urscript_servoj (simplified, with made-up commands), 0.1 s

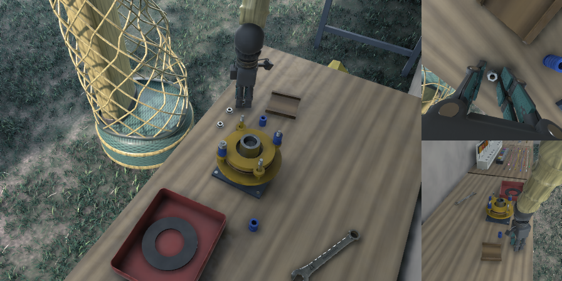R joints 108 -5 -31 111 -90 31 -106, 581 -447 24, 0 1 -100, 17 -99 -1, 32. Torso joints 769. Camera 626 -1288 815, -12 63 -77, 98 18 0
servoj([1.8845, -0.0814, -0.5459, 1.9408, -1.5744, 0.5458, -1.8485])
rq_move(182)
set_torso([0.769])

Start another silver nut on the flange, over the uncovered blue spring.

servoj([1.8816, -0.0783, -0.5449, 1.9395, -1.5684, 0.5437, -1.8554])
